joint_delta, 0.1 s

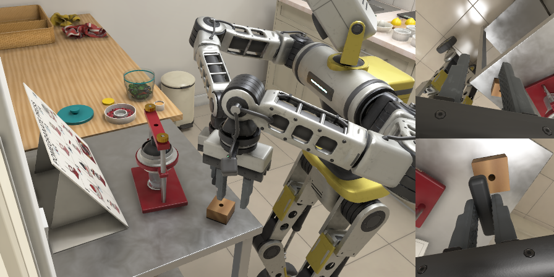R joints 104 8 -105 95 -77 76 35, 390 36 139, 0 0 -100, -75 66 0, 18. L joints 114 50 -94 88 105 -105 -97, 465 281 293, 0 0 -100, 69 -72 0, 36. Torso joints 439. Base. Camera 719 794 803, -30 -77 -56, -94 33 4

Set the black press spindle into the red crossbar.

R535539538477541563379495
